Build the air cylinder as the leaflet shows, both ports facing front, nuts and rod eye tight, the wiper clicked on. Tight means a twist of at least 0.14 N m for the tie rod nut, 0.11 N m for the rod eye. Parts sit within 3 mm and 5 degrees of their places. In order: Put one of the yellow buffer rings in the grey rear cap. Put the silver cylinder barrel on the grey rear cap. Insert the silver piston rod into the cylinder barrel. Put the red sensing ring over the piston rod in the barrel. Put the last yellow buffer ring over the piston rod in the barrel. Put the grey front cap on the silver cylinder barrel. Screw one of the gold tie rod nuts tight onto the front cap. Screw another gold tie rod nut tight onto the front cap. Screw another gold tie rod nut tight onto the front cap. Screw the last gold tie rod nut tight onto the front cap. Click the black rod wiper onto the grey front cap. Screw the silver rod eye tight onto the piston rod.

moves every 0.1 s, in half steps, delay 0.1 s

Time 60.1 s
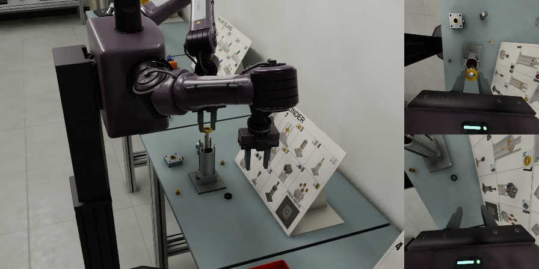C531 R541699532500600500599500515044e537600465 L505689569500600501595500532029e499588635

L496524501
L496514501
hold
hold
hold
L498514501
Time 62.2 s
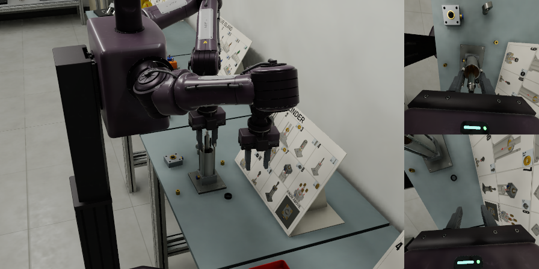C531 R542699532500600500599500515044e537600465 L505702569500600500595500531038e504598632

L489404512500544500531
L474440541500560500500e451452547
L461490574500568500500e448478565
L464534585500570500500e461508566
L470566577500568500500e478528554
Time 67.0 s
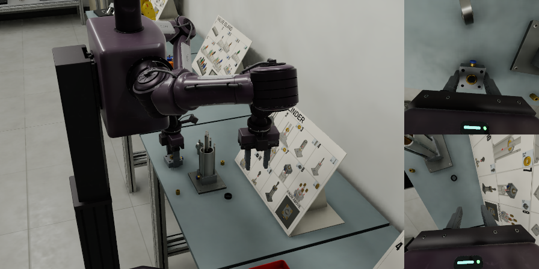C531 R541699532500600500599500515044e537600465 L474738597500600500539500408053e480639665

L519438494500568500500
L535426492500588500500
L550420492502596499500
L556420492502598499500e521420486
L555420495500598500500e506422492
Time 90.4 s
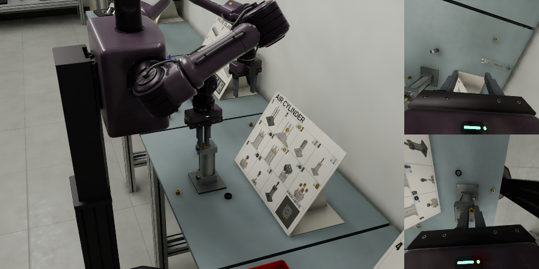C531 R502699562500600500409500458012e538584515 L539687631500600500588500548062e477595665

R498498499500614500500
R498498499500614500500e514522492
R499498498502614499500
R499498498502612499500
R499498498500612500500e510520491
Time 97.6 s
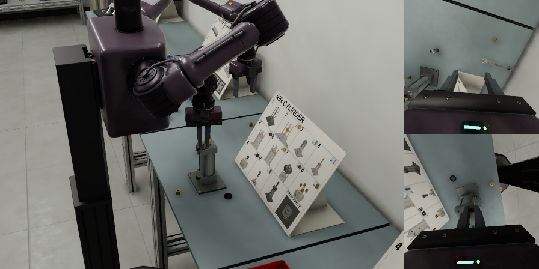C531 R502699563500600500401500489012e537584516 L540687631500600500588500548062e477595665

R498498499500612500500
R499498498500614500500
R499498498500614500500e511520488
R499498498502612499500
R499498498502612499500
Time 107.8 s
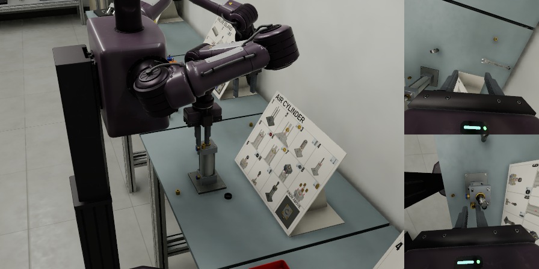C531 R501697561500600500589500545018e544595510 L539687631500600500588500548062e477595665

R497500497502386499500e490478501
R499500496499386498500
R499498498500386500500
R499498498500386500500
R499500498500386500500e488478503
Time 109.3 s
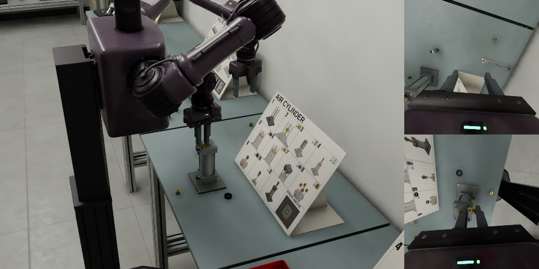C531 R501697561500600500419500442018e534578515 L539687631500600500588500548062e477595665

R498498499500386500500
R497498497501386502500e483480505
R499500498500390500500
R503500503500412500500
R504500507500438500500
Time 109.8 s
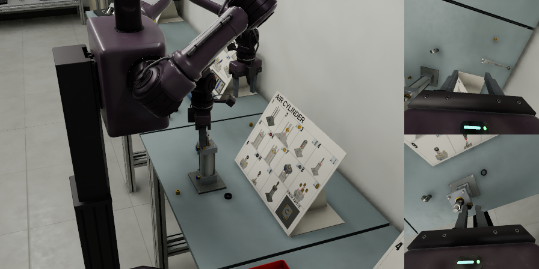C531 R501697561500600500514500401018e528572518 L539687631500600500588500548062e477595665

R502506506500468500500
R500514500500490500482
R499510498
hold
R497500497
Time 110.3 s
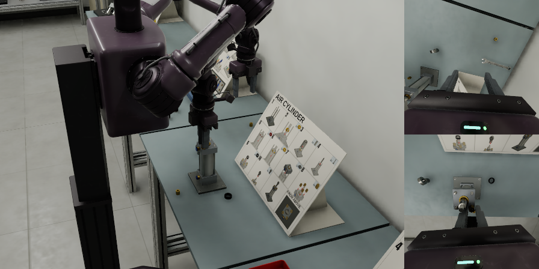C531 R502699563500600500542500409018e528572520 L540687631500600500588500548062e477595665

hold
hold
R497500497500508500500
R497500497500548500500
R497500497500592500500e516516491
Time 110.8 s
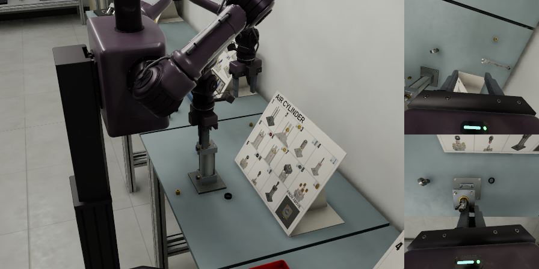C531 R502699563500600500540500408012e528573520 L540687631500600500588500548062e477595665

R497500497500610500500
R497500497500612500500
R497500497501616504500
R498500499502614501500e521522486
R498500499502614499500
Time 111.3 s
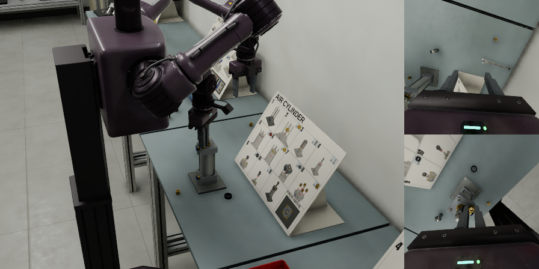C531 R502699563500600500445500417012e533578518 L539687631500600500588500548062e477595665

R498500499500614500500
R498500499500614500500e518524491
R498500499502614499500
R498500499502612499500
R498500499502612499500e514522490
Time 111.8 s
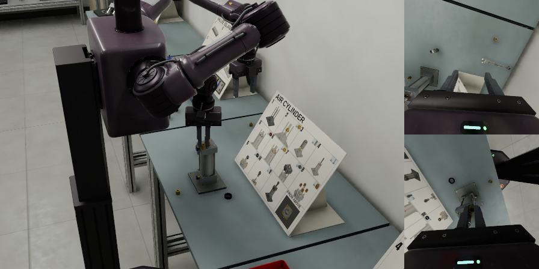C531 R502699563500600500401500511012e538585516 L540687631500600500588500548062e477595665

R498500499500614500500
R498500499500614500500
R499500498500614500500e512522492
R499500498500614500500
R499500498500614500500
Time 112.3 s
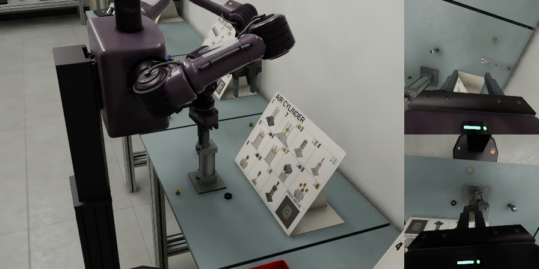C531 R502699563500600500463500593012e541591514 L540687631500600500588500548062e477595665

R499500498502612499500e510520491
R499500498502612499500
R499500498500614500500
R499500496500614500500e508520493
R499500496500614500500
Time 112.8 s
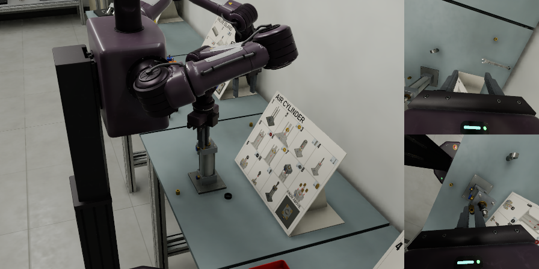C531 R502699563500600500566500575012e544597512 L539687631500600500588500548062e477595665

R499500496500614500500
R499500496500604500500e506518492
R499500496500564500500
R497500497500522500500
hold
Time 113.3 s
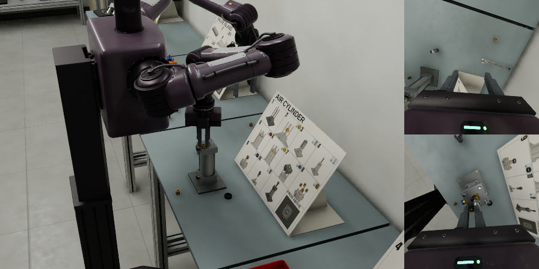C531 R502699563500600500600500493012e545602511 L539687631500600500588500548062e477596665

hold
R499500496500500500515
R499500496500500500506
hold
hold
R498498499
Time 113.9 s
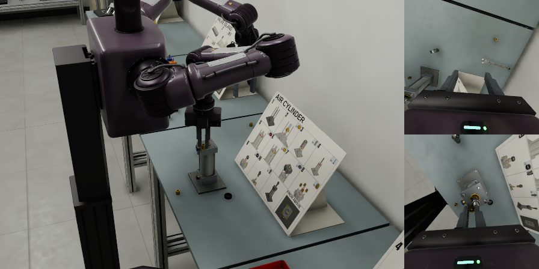C531 R502699562500600500600500491020e545602511 L539687631500600500588500548062e477596665

R498490499
R496482495500496500500
R495486491500480500500
R493496490500456500500
R496500493500430500500
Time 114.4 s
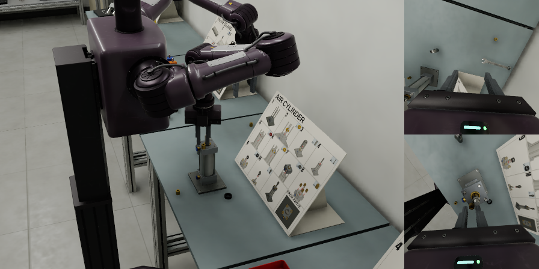C531 R502697562500600500600500495018e545600510 L540687631500600500588500548062e477596665

R499500496500410500500e496482499
R499498498500400500500
R498498499500398500500
R497500497500398500500e494482500
R497500497500398500500
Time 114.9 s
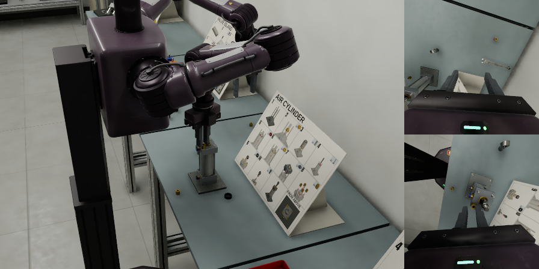C531 R501697561500600500568500573018e544596510 L540687631500600500588500548062e477595665

R498498499500398500500
R498498499500400500500e494482500
R499498498500400500500
R498500499500398500500
R498500499500398500500e492478502
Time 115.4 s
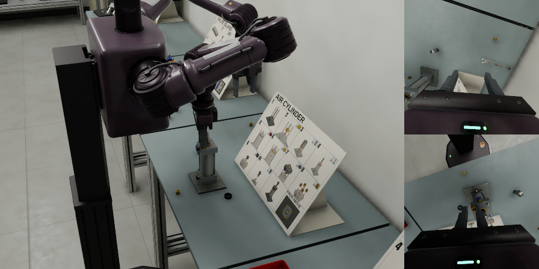C531 R501697561500600499477501597018e542591512 L539687631500600500588500548062e477596665

R499498498500400500500
R499498498500400500500
R499500498500402500500
R500500500502418499500e492486500
R503502503501440502500
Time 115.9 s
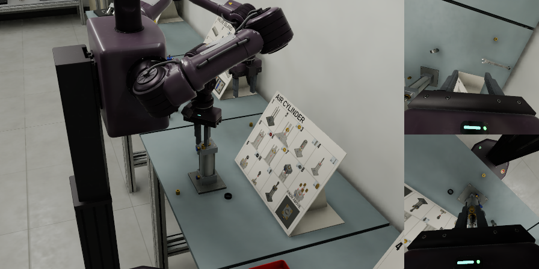C531 R501697561500600499407501537018e539586513 L539687631500600500588500548062e477595665

R501512502501468502500
R499520498
R499518498
R498512499500500500482
hold
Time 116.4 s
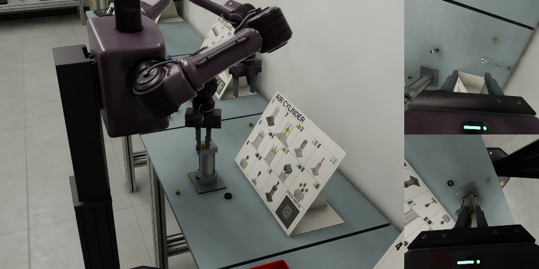C531 R502700562500600500400500509018e539587515 L540687631500600500588500548062e477595665

hold
hold
R498498499500502500500
R498498499500510500500
R498498499500520500500
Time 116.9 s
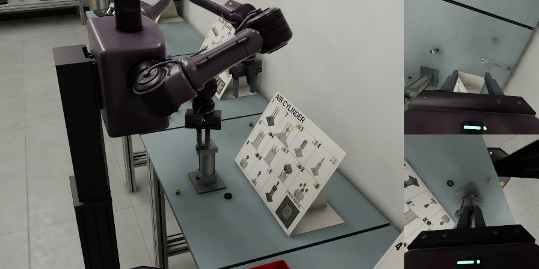C531 R502701562500600500400500509012e539588516 L540687631500600500588500548062e477595665

R498498499500524500500
R498498499500524500500
R498498499500522500500
R498498499500520500500
R498498499500518500500
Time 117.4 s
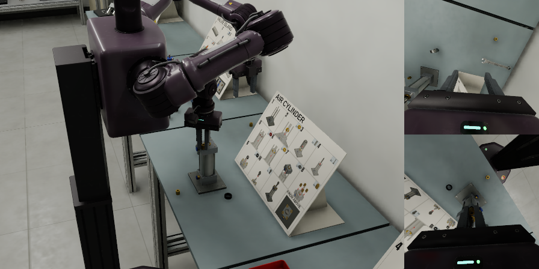C531 R502701562500600500404500529012e540589515 L540687631500600500588500548062e477595665

R498498499500518500500e499498498
R498498499502518499500
R498498499502516499500
R498498499500514500500
R498498499500514500500
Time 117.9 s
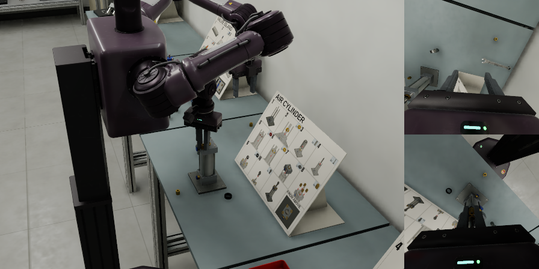C531 R502701562500600500410500543012e540589515 L539687631500600500588500548062e477596665

R498498499500516500500
R498498499500516500500
R498498499500514500500
R498498499500510500500
hold
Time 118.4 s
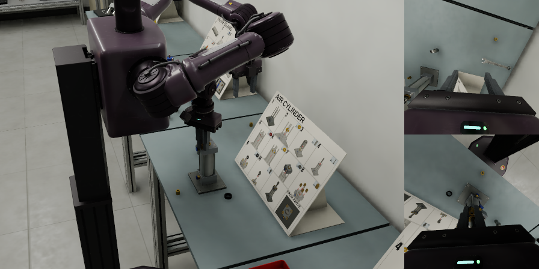C531 R502701562500600500415500553012e540590515 L540687631500600500588500548062e477596665

R498498499500504500500
hold
hold
R499498498500502500514
R499498498500502500507
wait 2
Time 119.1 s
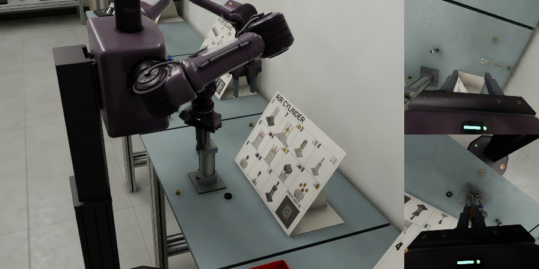C531 R502701562500600500417500555012e541590515 L539687631500600500588500548062e477596665

hold
hold
R496486495
R493464492500502500500
R502450485502526499500
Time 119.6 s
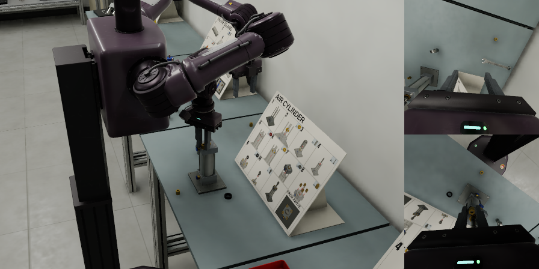C531 R502700562500600500417500556019e540590514 L540687631500600500588500548062e477596665

R516450475502566499500e499480438
R538466460500594500500e504494420
R559494443501600502500e507514402
R568514432501602502500e505528396
R571518429500602500500e498532399
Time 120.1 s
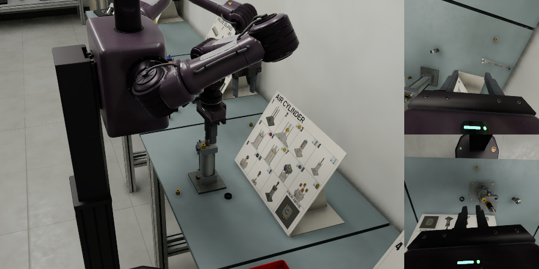C531 R510690554500600500467500594019e541587495 L539687631500600500588500548062e477595665

R571516429499602498500e489532399
R569516430500602500500e479534408
R568516432498600501500
R570516432498600501500
R565516437499594498500
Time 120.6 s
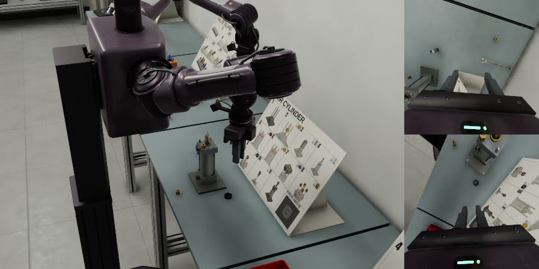C531 R530696535499600500561500579019e537596467 L539687631500600500588500548062e477595665

R557514444499584498500e475522451
R545510456499566498500
R531504470499546498500
R516502483498526501500
R505500494500510500500
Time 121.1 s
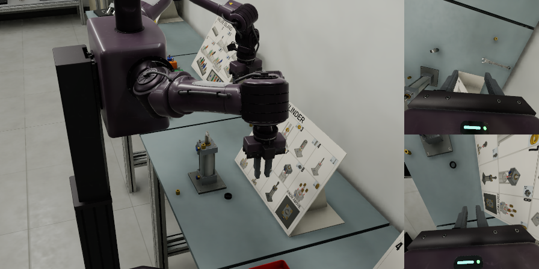C531 R545699521500600500598500520019e530603454 L540687630500600500588500548062e477595665

hold
hold
hold
R498498501
hold
R497498503
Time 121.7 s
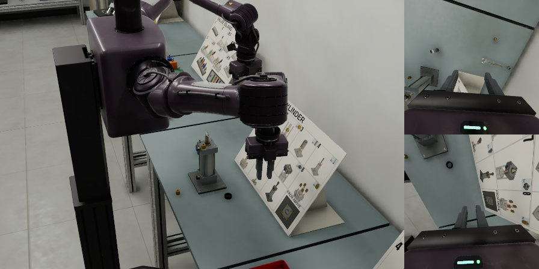C531 R546699520500600500599500515019e530603453 L540687631500600500588500548062e477595665

R497498503
hold
R498498501
hold
B501500500
B507500500
B517500500
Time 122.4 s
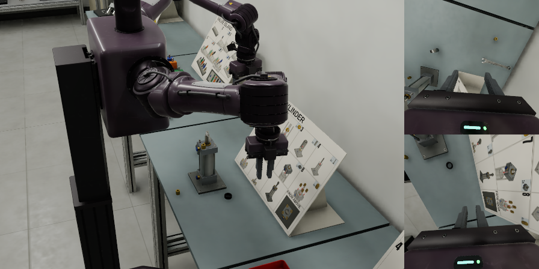C531 R546699520500600500599500515019e530603453 L540687631500600500588500548062e477595665

B527500500
L507504502500500500500 B533500500
B534500500
B529500500
B519500500
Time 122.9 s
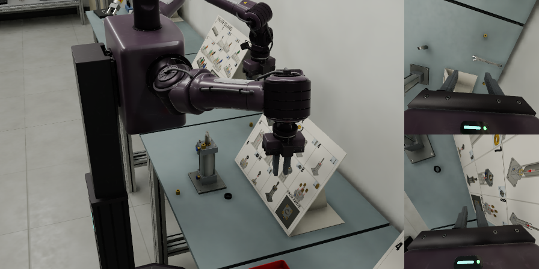C531 R560700525500600500599500515019e544603458 L554687635500600500588500548062e491596669

R486494496499500498500
hold
hold
hold
hold
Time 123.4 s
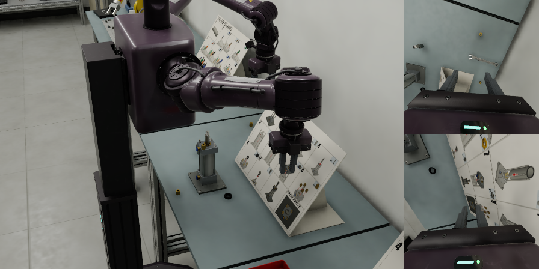C531 R563699526500600500599500515019e548603459 L557686636501600500588499548062e495595671

hold
hold
hold
hold
hold
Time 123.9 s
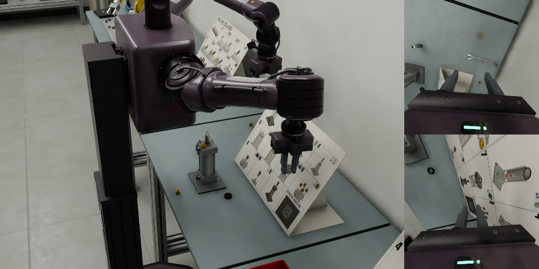C531 R564700527500600500599500515019e549603460 L558687637500600500588500548062e495595671

L514516498500498500465
L532538495
L551556489500496500500
L568564482500494500500
L574558468500494500500
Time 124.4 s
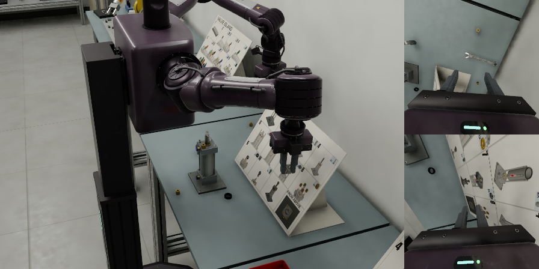C531 R564699527500600500599500515019e549603460 L565694636500600500587500550055e502599667

L574548453499494498500
L562552442501494498500
L549562434501494498500e558544421
L542568429499494498500
L539568433499494498500
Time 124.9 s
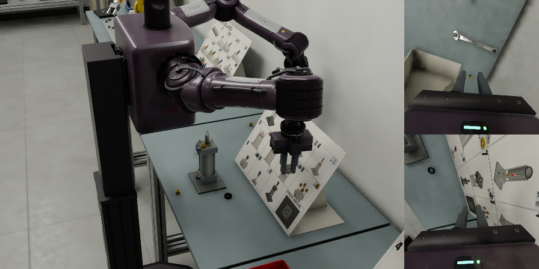C531 R564699526500600500599500515019e549603460 L584711623500600500584500555027e520611649

L531566443499494498500
L523558458
L512544478499498498500
L502532493499498498500
L496516501
